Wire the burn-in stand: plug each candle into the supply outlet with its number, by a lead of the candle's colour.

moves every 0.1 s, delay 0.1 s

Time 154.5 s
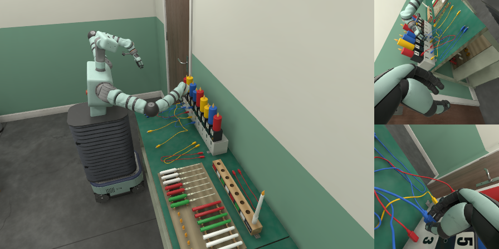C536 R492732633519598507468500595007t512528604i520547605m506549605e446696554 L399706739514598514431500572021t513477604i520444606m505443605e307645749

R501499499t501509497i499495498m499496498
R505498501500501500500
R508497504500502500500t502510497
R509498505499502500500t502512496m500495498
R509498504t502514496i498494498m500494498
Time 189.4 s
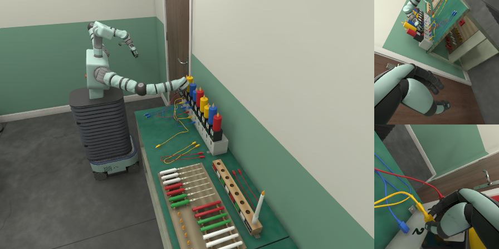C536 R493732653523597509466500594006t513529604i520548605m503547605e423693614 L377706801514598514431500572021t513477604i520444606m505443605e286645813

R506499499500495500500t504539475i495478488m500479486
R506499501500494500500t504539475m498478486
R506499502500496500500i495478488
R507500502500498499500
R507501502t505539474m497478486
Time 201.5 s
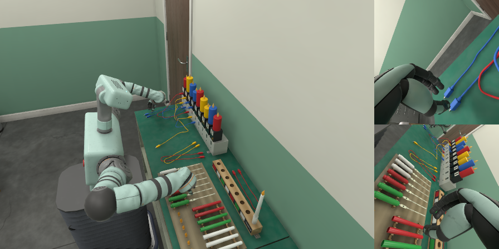C536 R507706413519598497512500599021t513522604i520556605m506556605e441642351 L431750634475597496555510417021t513477604i520444606m505443605e387682601

L489524498
L492520498
L495513498
L498505499
L499501499
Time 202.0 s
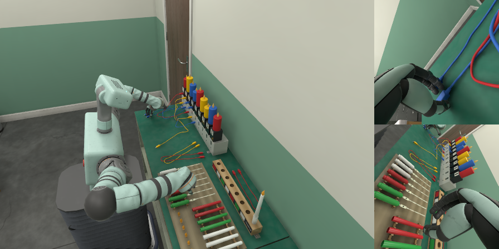C536 R507706414519598497512500599021t513522604i520556605m506556605e441642351 L427762633475597495555510417021t513477604i520444606m505443605e386686601

hold
L498501500t500499501i500504500m500503500
Lt500497501i500507500m500505500
Lt500496500m500505500
Lt500495500m500505500
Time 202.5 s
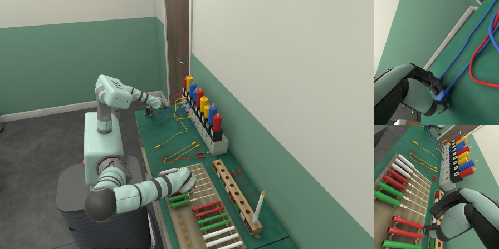C536 R507706413519598497512500599021t513522604i520556605m506556605e441642351 L427762633476597495555509417017t513476605i521447606m505446605e386686601

Lt500495499i499503499m500501499
Lt501488497i499506498m500504498
Lt502480493i498511496m500508496
L498497500t504476490i498513495m499511495
L499491500
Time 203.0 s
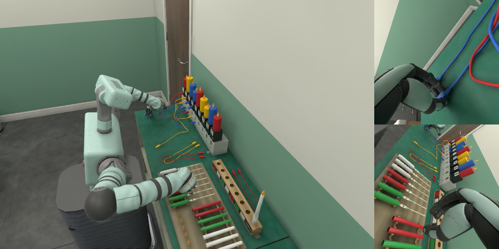C536 R507706413519598497512500599021t513522604i520556605m506556605e441642351 L427762633476597495555509417007t512471604i520452605m505450604e386686601

L500481499500502500500t503481492i497510496m499509496
L502474496500504500500t503485495i497508497m500506498
L505474492500508500500t503486495
L508478489499512499500t503487496i498508497m500505498
L511486487499515499500t502489496i499507497
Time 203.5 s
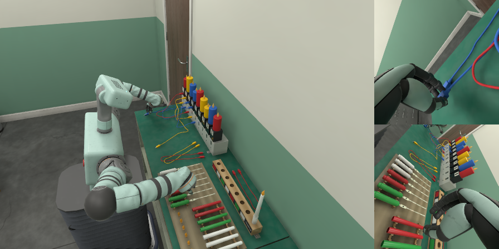C536 R507706414519598497512500599021t513522604i520556605m506556605e441642351 L428753632475597497549510414007t512471604i520452605m505451605e384680601

L512493486499517500500t502490497i499507498m500504498
L512496485499518500500i499506498
L512496485499518499500t502489497
L512496485500518499500
L512497485500518499500
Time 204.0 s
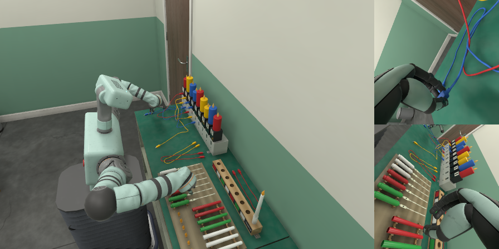C536 R507706414519598497512500599021t513522604i520556605m506556605e441642351 L435749624476597504516508402007t512472604i520452606m505451604e381675600

L512497485499518500500t501490497
L512497485499518500500m500503499
L512497485499518499500
L512497485499518499500t501491497
L511497485499518500500
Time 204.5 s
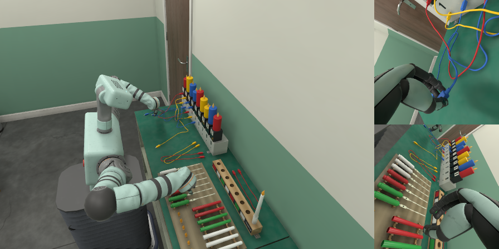C536 R507706414519598497512500599021t513522604i520556605m506556605e441642351 L442748617479597510485507401008t512472604i520452606m505451605e381674600

L511497486499518500500t501492497i499505498
L512497486499518500500t501491497
L512497485499518500500t501490497i499506498
L512497485499518499500t501487496i499507498m500505498
L511497485499518499500t502486495i498508497
